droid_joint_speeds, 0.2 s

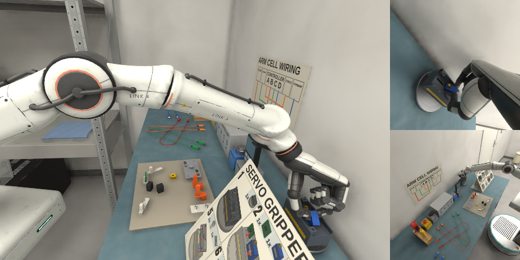R joints -22 61 51 -58 48 17, 885 203 87, 10 -44 -89, 98 19 1, 4, tips 25 47 154, 25 83 156, 9 62 92, -14 58 82, -31 58 75. Torso joints 573. Base. Camera 581 -190 518, -7 90 -44, 100 9 4

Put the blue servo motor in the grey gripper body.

[0.13, -0.13, 0.15, 0.58, -0.30, -0.14, 1.00, 0.000, 0.000, 0.000, 0.000, 0.000, 0.000, 0.000, 0.005, -0.005, 0.001, 0.006, -0.004, -0.002, 0.003, -0.008, 0.000, 0.000, 0.000, 0.00]
